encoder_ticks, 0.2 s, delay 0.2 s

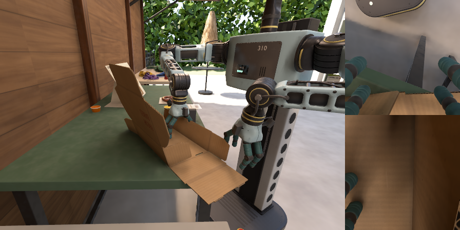R joints 90 39 -111 115 80 -71 -105, 394 -116 794, 1 0 -100, -100 -3 -1, 90, tips 18 -55 130, 19 51 132, -19 52 132, -19 -56 131. L joints 63 63 -82 131 78 -77 -37, 332 155 814, -6 -20 -98, 22 95 -21, 76, tips 19 46 131, 19 -46 131, -19 -46 131, -19 46 131. Torso joints 637. Base. Camera 760 441 1122, -48 -80 -35, -86 51 1
3074,2496,788,3354,2963,1240,856,90,18,-55,130,19,51,132,-19,52,132,-19,-56,131,2765,2764,1117,3534,2939,1177,1630,76,19,46,131,19,-46,131,-19,-46,131,-19,46,131,637,0,0,2048

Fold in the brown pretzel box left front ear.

3061,2491,782,3339,2965,1248,846,91,18,-54,131,19,53,132,-19,53,132,-19,-53,132,2796,2687,1132,3387,2967,1147,1580,76,19,46,131,19,-46,131,-19,-46,131,-19,46,131,636,0,0,2048
